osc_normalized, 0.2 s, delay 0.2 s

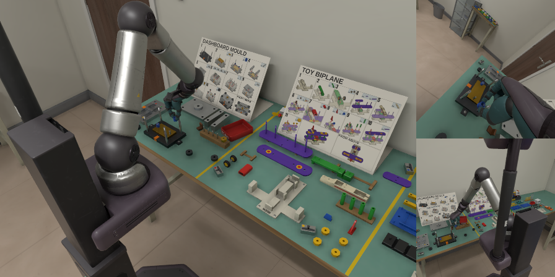R 453 250 149, -1 2 -100, -6 100 2, 3, tips 16 33 124, 16 58 126, 7 45 63, -10 43 56, -22 41 50. Base. Camera -234 -682 941, 53 57 -63, 69 -72 -8

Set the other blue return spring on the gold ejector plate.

[-0.003, 0.037, -0.214, 0.005, 0.002, 0.029, 1.00, 0.000, 0.000, 0.000, 0.000, 0.000, 0.000, 0.000, 0.000, 0.000, 0.000, 0.000, 0.000, 0.000, 0.000, 0.000, 0.000, 0.000, 0.000]
